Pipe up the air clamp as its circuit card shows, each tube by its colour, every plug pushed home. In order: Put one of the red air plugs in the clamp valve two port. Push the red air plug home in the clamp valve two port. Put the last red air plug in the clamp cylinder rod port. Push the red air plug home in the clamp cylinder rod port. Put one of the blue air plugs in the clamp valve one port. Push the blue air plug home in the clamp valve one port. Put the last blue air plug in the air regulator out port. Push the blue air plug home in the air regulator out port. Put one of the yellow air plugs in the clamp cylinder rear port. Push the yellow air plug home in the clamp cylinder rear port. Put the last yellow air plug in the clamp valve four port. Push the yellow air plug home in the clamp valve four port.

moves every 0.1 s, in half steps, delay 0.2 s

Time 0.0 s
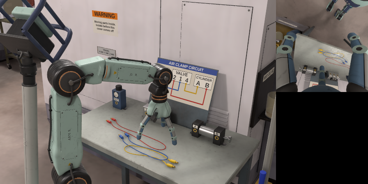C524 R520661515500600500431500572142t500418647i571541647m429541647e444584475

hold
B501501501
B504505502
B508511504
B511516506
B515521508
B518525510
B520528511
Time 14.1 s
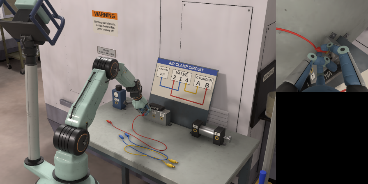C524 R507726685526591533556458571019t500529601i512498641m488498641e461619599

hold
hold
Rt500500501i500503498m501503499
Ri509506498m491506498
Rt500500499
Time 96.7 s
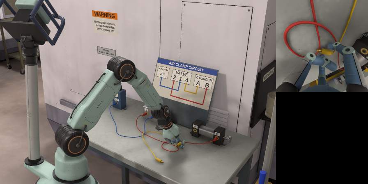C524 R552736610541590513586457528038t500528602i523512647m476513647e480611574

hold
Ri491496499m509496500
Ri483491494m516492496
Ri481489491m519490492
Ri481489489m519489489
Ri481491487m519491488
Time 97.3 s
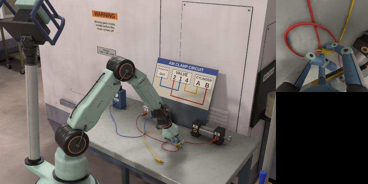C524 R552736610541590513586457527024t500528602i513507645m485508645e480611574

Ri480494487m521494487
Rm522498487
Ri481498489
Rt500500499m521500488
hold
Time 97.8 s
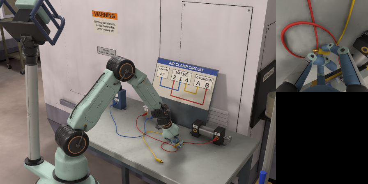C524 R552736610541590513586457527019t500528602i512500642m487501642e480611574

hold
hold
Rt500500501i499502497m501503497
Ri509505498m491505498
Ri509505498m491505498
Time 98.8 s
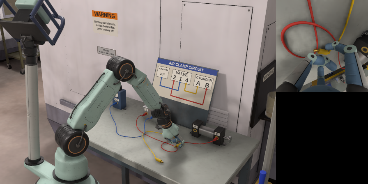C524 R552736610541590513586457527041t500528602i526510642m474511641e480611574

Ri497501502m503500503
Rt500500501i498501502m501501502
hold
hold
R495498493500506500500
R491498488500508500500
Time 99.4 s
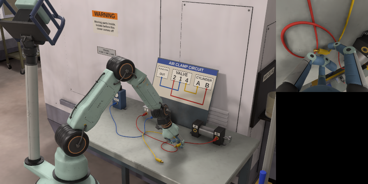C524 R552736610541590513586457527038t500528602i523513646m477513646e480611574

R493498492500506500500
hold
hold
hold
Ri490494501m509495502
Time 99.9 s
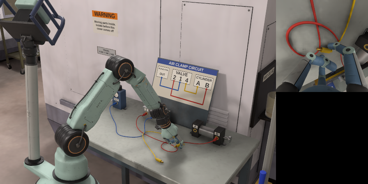C524 R551736608541591511588458523038t500528602i523513647m477513646e479610573

Ri482489492m518490493
Ri481489490m519489491
Ri481489488m519489488
Ri481492487m519492487
Ri479495487m521495487
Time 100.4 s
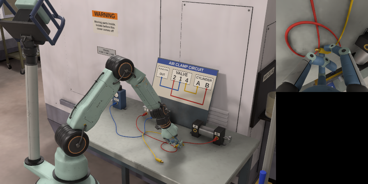C524 R551736608541591511588458523020t500528602i512503642m487504643e479610573

Ri479498487m521498487
Ri479500488m520499489
Rt500500499
Ri479499488
hold
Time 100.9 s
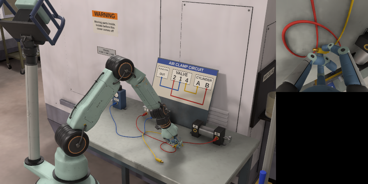C524 R551736608541591511588458523019t500528602i512501641m488501641e479610573

hold
Rt500500501i498502497m502502497
Ri509506498m491506498
hold
Ri509506498m491506498
Ri512509502m488508502
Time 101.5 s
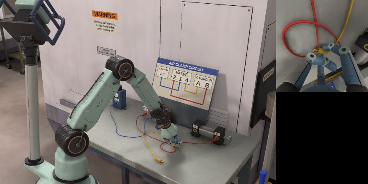C524 R551736608541591511588458523024t500528602i515504640m484504640e479610573

Rt500500499i506507505m494506505
Ri500504505m500503505
Rt500500499i497501504m504501504
Ri497500503m503501503
hold
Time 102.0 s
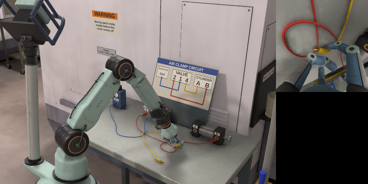C524 R551736608541591511588458523039t500528601i524513644m475512644e479610573

Rt500500501
Rm501500501
hold
R492498497500504500500
R486498493500510500500
R491498493
hold
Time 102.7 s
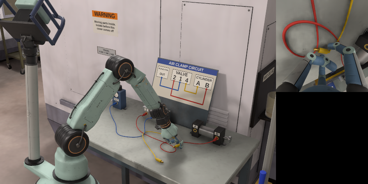C524 R550736607541591510588458521038t500528602i523513646m477513647e478609573

hold
hold
Ri490495500m508495500
Ri484491495m516491495
Ri482490491m519489490
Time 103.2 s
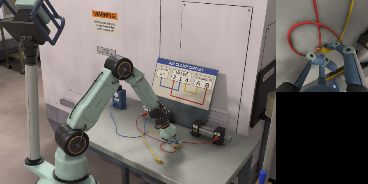C524 R549735607541591509589458519033t500528602i519511647m480512647e478609573

Ri481489489m519489489
Ri481491487m519491487
Ri480493487m520494487
Ri480496487m521497487
Rm521499488
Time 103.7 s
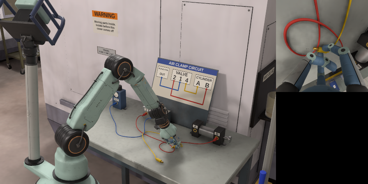C524 R549735607541591509588458519018t500528602i512501642m488501642e478609573

Rt500500499i480498488
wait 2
R498484501
R500466500500498500500
R502456499499490503500
R505456502499482503500
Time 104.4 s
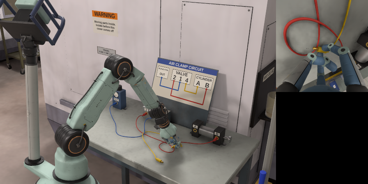C524 R549732607541591509588458520018t500528601i512501642m488501641e476607572

R512460508499476503500
R517464515500472504500
R524472523500466504500
R533480534498458505500
R546496546498448505500
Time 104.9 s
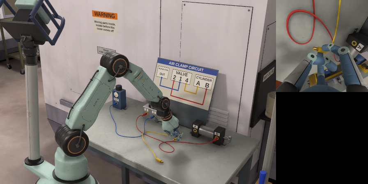C524 R552722609536592516584460537018t500528601i512501642m488501641e475604568

R554512554497442503500
R552526550497452503500
R543532543497468503500
R530522533500484500500
R519508520
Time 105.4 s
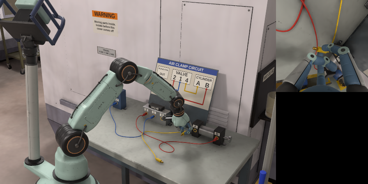C524 R564724622522594526561465571018t500528601i512501642m488501641e488617573

R509500512
R502502506
hold
hold
hold
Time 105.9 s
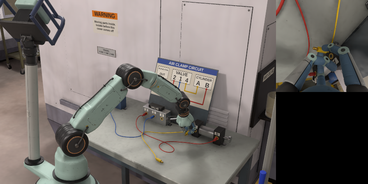C524 R568727626521594528558465574018t500528601i512501642m488501641e490620574

R514498497498500501500
R526500496496500501500
R527502498
R524502501498500501500
R517500506
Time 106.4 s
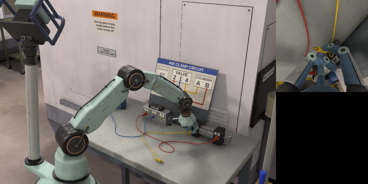C524 R572727626521594526558467574018t500528601i512501642m488501641e493623575

R510500509
R509498512
R509500512
R509500512
R509502512
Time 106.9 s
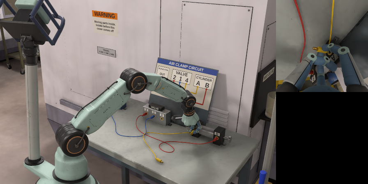C524 R576727629521594526558467574018t500528601i512501642m489500641e495627576

R508500510
R507502508
hold
R504502505
R501500502
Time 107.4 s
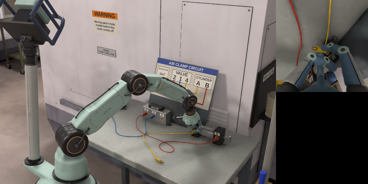C524 R577727630521594525558467575018t500528601i513499641m489499641e496629577

R499500498
hold
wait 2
R501500504
R505500507
R505502507
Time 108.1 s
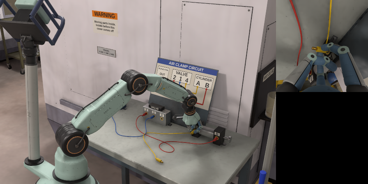C524 R577727630521594526558467574018t500528601i513499641m489499641e495628576

R504502505
hold
hold
hold
R493502494
R484500483
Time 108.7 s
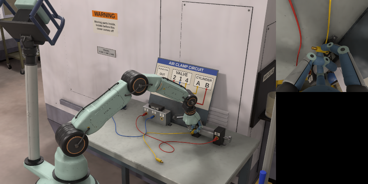C524 R577727630521594525558467575018t500528601i513498641m489498640e496629577

R479498478
R472494479
R470494490
R470498501
R480502504
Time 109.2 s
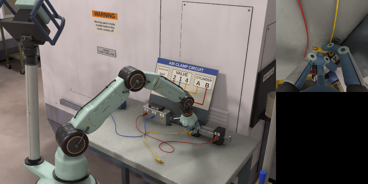C524 R570726626521594526558467574018t500528601i513500641m489500641e492622574

R488502503499500503500
hold
hold
hold
hold
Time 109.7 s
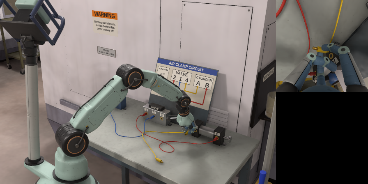C524 R568726626520595525558468575018t500528601i513500641m489500641e490621575

hold
R512500497
R524502495498502501500
R529504497
R527504502500502500500
R518502508500502500500
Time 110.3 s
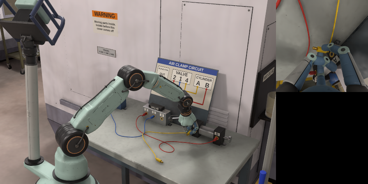C524 R573726626520595524559469574018t500528601i513500641m489500641e493624575

R513500510
R508498510
R508500510
R509500512
R509500512
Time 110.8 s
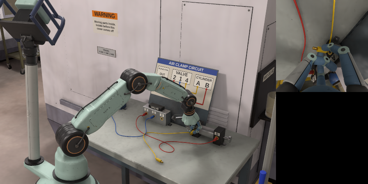C524 R576727628520595524560469574018t500528601i513500641m489500641e495628576

hold
R501500504
R504500505
hold
R500502500
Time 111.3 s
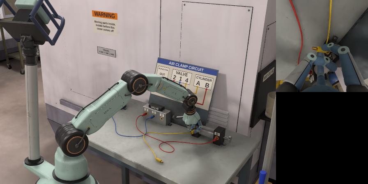C524 R577726630520595524560469574018t500528601i513499641m489500641e496629577

R497502497
hold
R500500500
hold
R500500500
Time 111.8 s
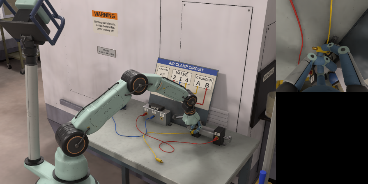C524 R576727629520595524560469574018t500528601i513499641m489500641e495629577

hold
R494500491
R486500482
R479498480
R475494486
R474494495
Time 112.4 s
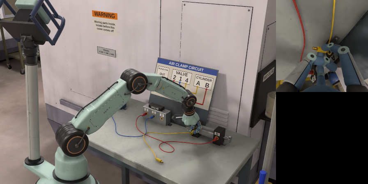C524 R574727627520595524560469574018t500528601i513500641m489500641e494625575

R473498502
R476500505
R486500503
R494500500
hold
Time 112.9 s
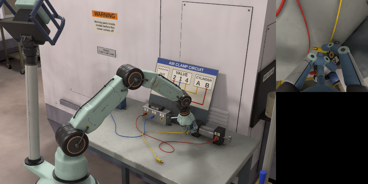C524 R568726626520595524560469574018t500528601i513500641m489500641e490621575

hold
hold
R514502499499502503500
R529506497497504503500
R534508499497504503500
R530506505498504501500
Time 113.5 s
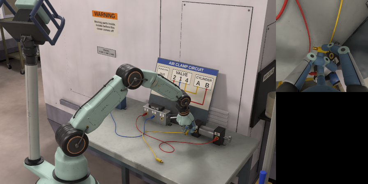C524 R570726626519595523561470573018t500528601i513500641m489500641e492623575

R521502509
R513500510
R509500512500500500500
R509500512
R509500512
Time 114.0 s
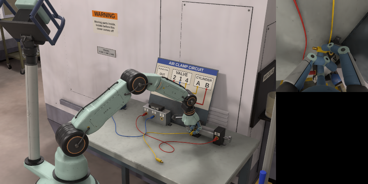C524 R576727628519596522563471572018t500528601i513500641m489500641e495629577

R508500510
hold
hold
R504500505
hold
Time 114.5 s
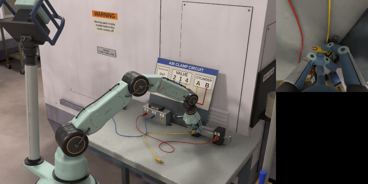C524 R577727629518596521563472572018t500528601i513499641m489500641e496631577

R501500502
R497500499
R497500499
hold
hold
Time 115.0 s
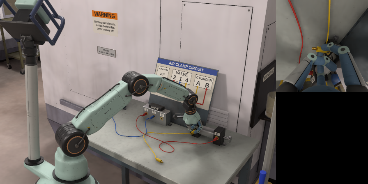C524 R577727629519596522563472572018t500528601i513499641m489500641e496630577

hold
R492500490
R484500481
R478494483
R476490492
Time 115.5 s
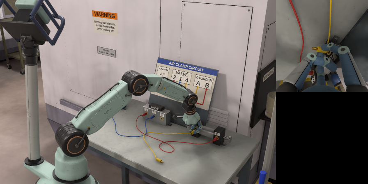C524 R575727627519596522563471572018t500528601i513500641m489500641e495628576

R472494500
R472498505
R481500506
R490498502
R496500500
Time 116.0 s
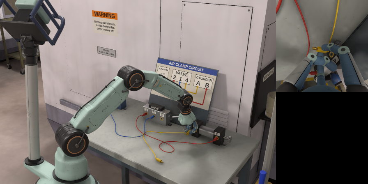C524 R568726627519596522563471572018t500528601i513500641m489500641e491622576

hold
hold
hold
hold
R487498494500494500500
R474496489500484500500
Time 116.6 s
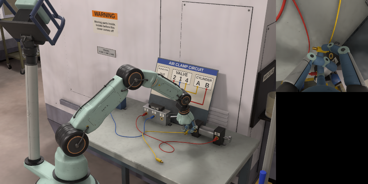C524 R568726627519596522563471572018t500528601i513500641m489500641e490622576

R468494489500462500500
R469496493500442500500
R474500500503432501500
R476500505503430501500
R480500510502430499500
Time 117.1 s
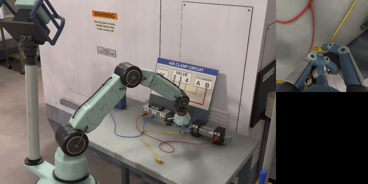C524 R560725625509596528529471591018t500528601i513500641m489500641e489618573

R483502511502428499500
R485504512501430502500
R487502516501430502500
R486502519503430501500
R484504519503430501500
